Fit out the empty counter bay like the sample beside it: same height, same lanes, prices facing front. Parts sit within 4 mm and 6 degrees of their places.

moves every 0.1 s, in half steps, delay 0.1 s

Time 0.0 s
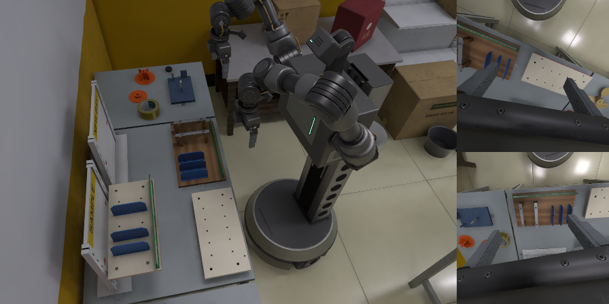C552 R501716518500600500536500407110e527650577 L526736449500600500536500407110e572647404

hold
R500496500 L500496500
R500488500e500488500 L500488500e500488500
R500476500e500476500 L500476500e500476500
R502464500e498462500 L500464500e498462500
R502454500e500456500 L502454500e500456500
R502444500e504450498 L502444500e504450502
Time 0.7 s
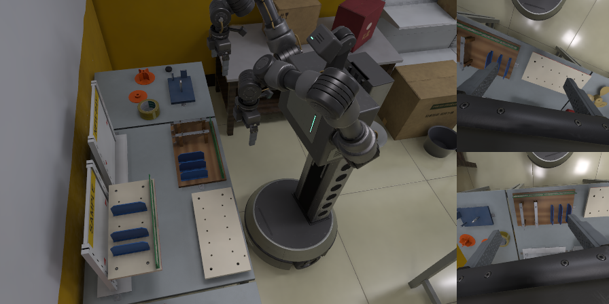C552 R501711518500600500536500407110e527643577 L525730449500600500536500407110e572641404

R500444500e506448498 L500442500e506450502
R500448500e502452498 L500448500e502452500
R500452500e500452500 L500454500e500454500
R500452500e500452500 L500454500e500452500
R500452500e500452500 L500452500e500452500
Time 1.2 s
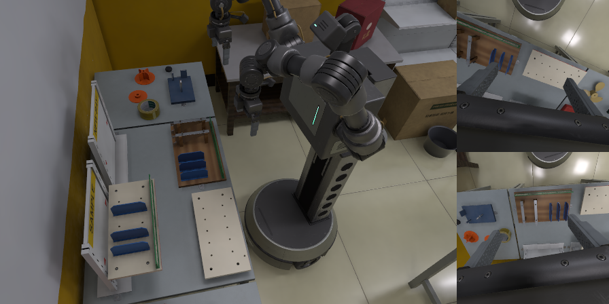C552 R501699518500600500536500407110e528632576 L526718449500600500536500407110e573629404

R500452500e500452500 L500452500e500452500
R500452500e500452498 L502452500e500452500
R500454500e498452500 L500454500e500452500
R500454500e498452500 L500454500e500452500
R500452500e500452500 L500452500e500452500
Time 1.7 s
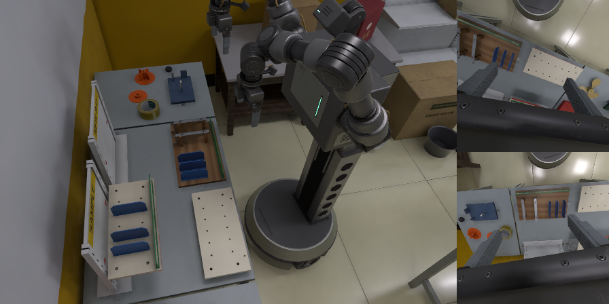C552 R501688518500600500536500407110e528622576 L526707449500600500536500407110e573620404

R500452500e500452500 L500452500e500454498
R500452500e500452500 L500452500e500452498
R502452500e500452500 L502452498e500452500
R500452500e500452500 L502452498e500452500
R500454500e500454500 L500454500e500454500
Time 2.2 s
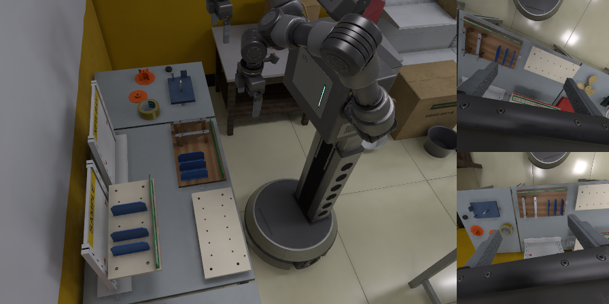C552 R501676518500600500536500407110e528609576 L526695449500600500536500407110e573606404

R500460500e496456500 L500460500e496456500
R500468500e492462504 L500468500e492460498
R500480500e494474504 L500480500e494474498
hold
L500500500
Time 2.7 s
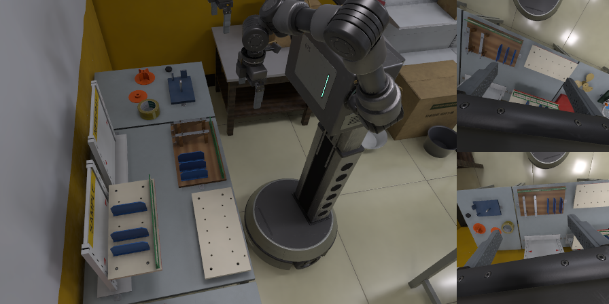C552 R501668518500600500536500407110e527601577 L526687449500600500536500407110e572599404

hold
hold
hold
B500500504
B500500512
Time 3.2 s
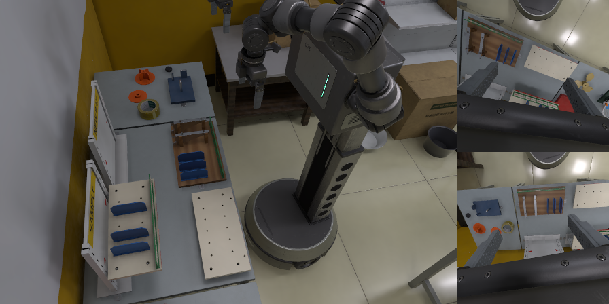C552 R501668517500600500536500407110e527601577 L526687449500600500536500407110e572599404

B500500522
R500500496 B500500532
B500500540
B500500548
R502498496 L502498496 B500500556
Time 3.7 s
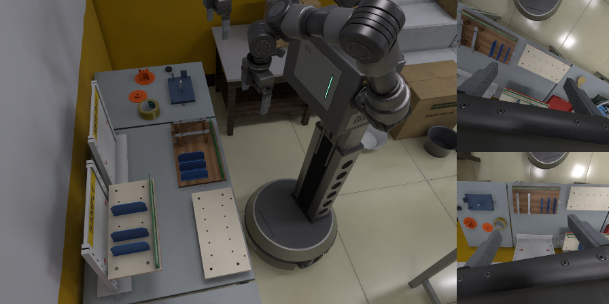C552 R499668506500600500545500411110e520601569 L530687440500600500545500411110e579599401

B501500563
B501500569
B500500575
L502500498 B500500579
B500500583
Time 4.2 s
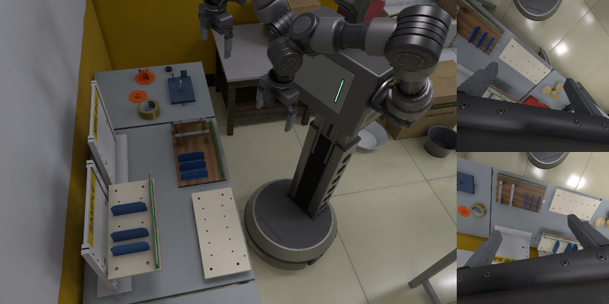C552 R499668474500600500568500426110e501601539 L547687419500600500568500426110e607599395

B501500585
R502500498 B500500585
B500500585
R500500500 B500500585
B501500582
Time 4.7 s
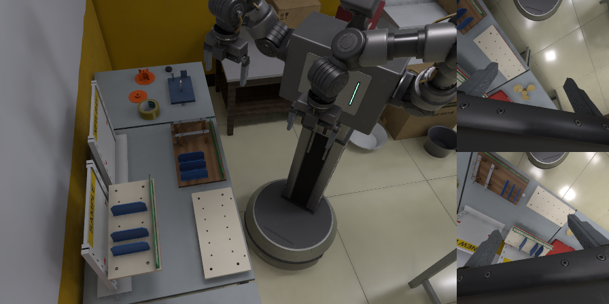C552 R509668440500600500587500450110e492601503 L572687403500600500587500450110e636599397

B501500580
B500500576
B500500570
L500500502 B500500564
B501500558
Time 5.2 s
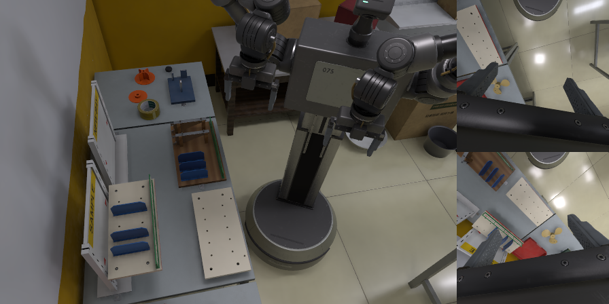C552 R525668417500600500596500473110e492601476 L594687395500600500596500473110e656599405

L498500502 B500500550
R498500502 B500500541
B500500533
B501500523
B500500514
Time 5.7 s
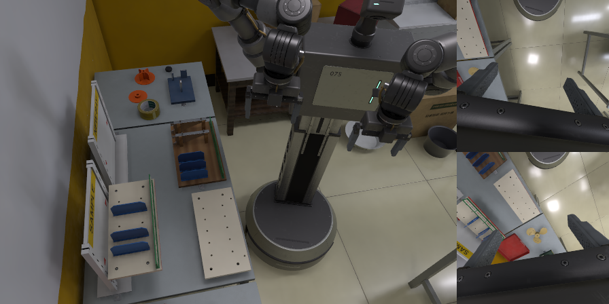C552 R537668404500600500599500488110e496601455 L609687394500600500599500489110e670599413

R496500502 L496500500 B501500505
B509500501
B521500499
B535500499
B546500499
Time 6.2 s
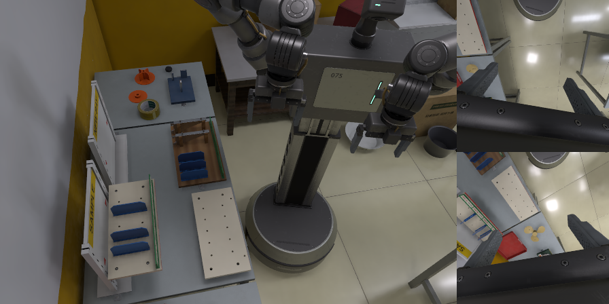C552 R538667400500600499599500490110e497601449 L610687390500600499600500490110e671599411

B556500500
B562500500
B566500500
B565500500
B564500500
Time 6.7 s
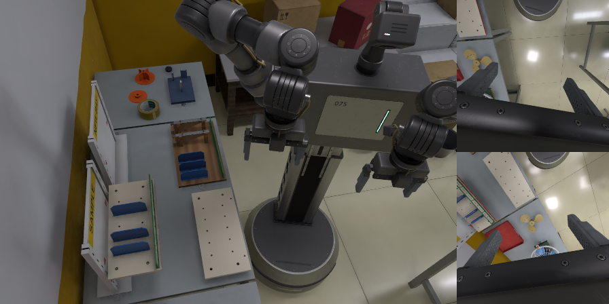C552 R534668364500600500599500490110e493601413 L606687354500600500600500490110e668599375

B557500500
B549500500
B537500500
B525500500
hold
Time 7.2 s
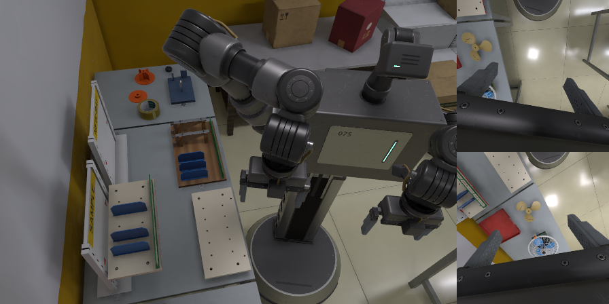C552 R532669339500600501599500490110e491601390 L604688330500600501600500490110e665599352

B502500496
B499500488
B500500478
B501500469
L496502492 B502500461
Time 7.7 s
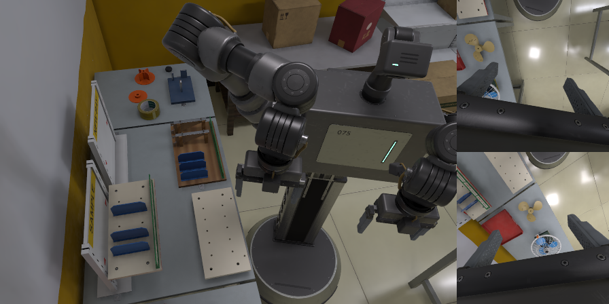C552 R529668345500600500599500486110e490601394 L601687332500600500599500486110e663599350

R496502496 B502500452
B501500444
L498498508 B501500438
B501500433
R500498504 B502500427
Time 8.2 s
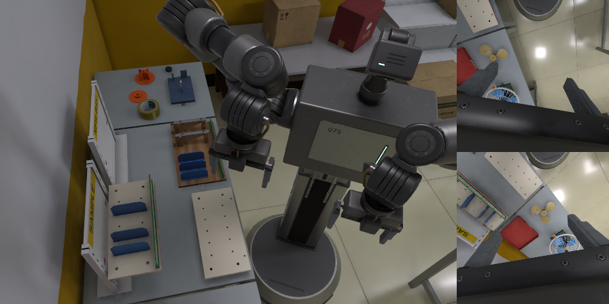C552 R512668362500600500594500465110e485601420 L579687334500600500594500465110e644599338

B502500422
B502500418
B502500415
R500500504 B503500415
B503500414
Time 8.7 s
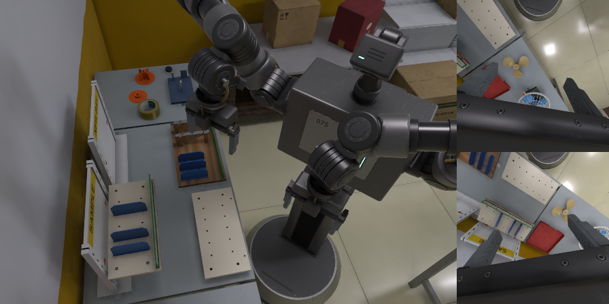C552 R496668391500600500579500439110e487601455 L552687345500600500579500439110e615599330

L500498502 B502500415
B502500415
B502500418
B502500422
L502500500 B502500427
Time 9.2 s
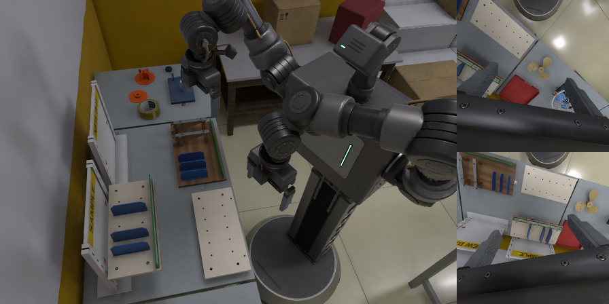C552 R490668424500600500558500418110e500601488 L530687363500600500558500418110e586599331

B502500432
B501500439
B501500446
B501500453
L502500498 B501500462
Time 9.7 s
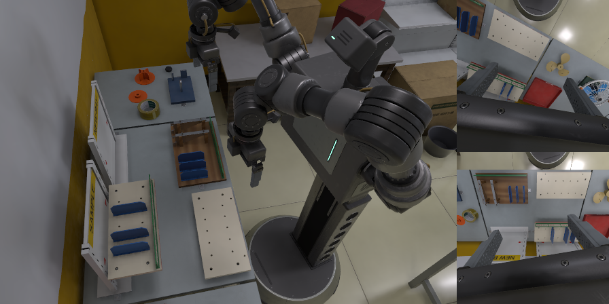C552 R492668447500600500540500409110e513601505 L519687379500600500541500409110e569599335

R500500496 B501500471
B501500480
L500500496 B501500489
R500500496
L502500496
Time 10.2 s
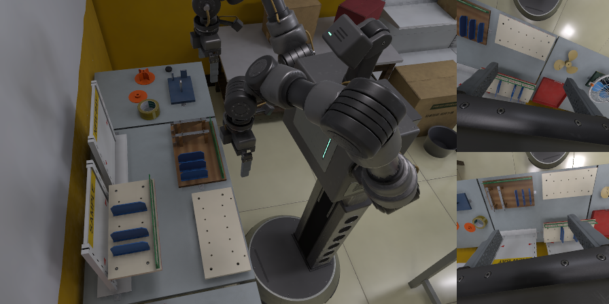C552 R493668455500600500533500406110e521601513 L515687386500600500533500406110e560599339

hold
hold
hold
hold
R494506496498496500460
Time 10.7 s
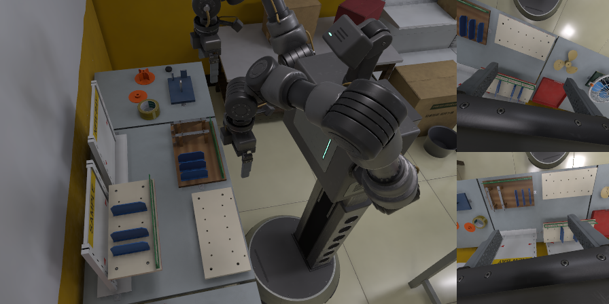C552 R493668455500600500533500406110e520601513 L515687385500600500533500406110e560599339

R488516490496494498460
R478532483490486496460
R465548475486480494460
R455566467478474493460
R449576461474472493461
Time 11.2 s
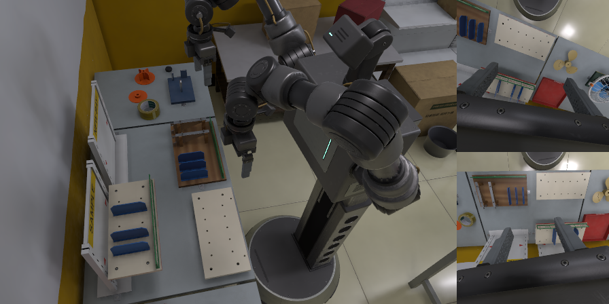C552 R487677450504600491544490411055e511608515 L515687385500600500533500406110e560599339

R447586457468472493500e435574526
R449590455464474495500e437580528
R451594455462480497500e441590535
R451596457458484499500e443598537
R449602463458490501500e451606541
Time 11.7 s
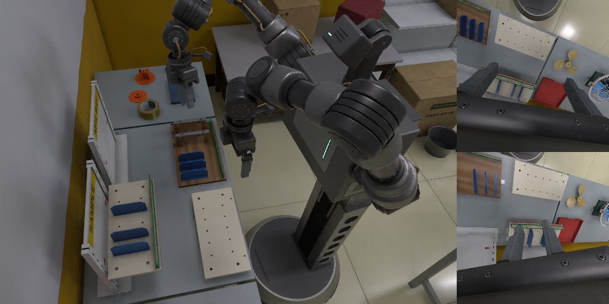C552 R475698440513593465559465428030e496627521 L515687385500600500533500406110e560599339

R447606473456494503500e463610549
R448610485458502507500
R450612497462510509500
R454610515468516513500
R457608529474522515500
